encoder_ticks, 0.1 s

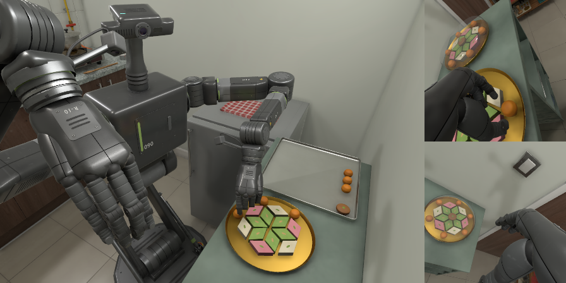R joints 121 55 -59 94 -94 113 -144, 424 -322 397, 0 0 -100, 100 0 0, 96, tips 15 -12 123, 21 106 124, 4 106 125, -13 107 122, -28 104 102. L joints 100 43 -99 122 77 -50 25, 398 44 57, 1 0 -100, -50 86 0, 23, tips 15 -20 124, 15 -73 125, 7 -44 73, -9 -40 64, -22 -40 58. Torso joints 276. Base. Camera 669 -420 655, -53 63 -57, 76 66 2
3420,2677,1371,3112,973,3334,408,96,15,-12,123,21,106,124,4,106,125,-13,107,122,-28,104,102,3185,2541,926,3437,2927,1484,2328,23,15,-20,124,15,-73,125,7,-44,73,-9,-40,64,-22,-40,58,276,0,0,2048

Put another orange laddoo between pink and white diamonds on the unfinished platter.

3418,2678,1371,3115,973,3332,409,96,15,-12,123,21,106,124,4,106,125,-13,107,122,-28,104,102,3189,2595,930,3424,2948,1478,2305,23,15,-20,124,15,-73,125,7,-44,74,-9,-40,66,-21,-39,59,278,0,0,2048
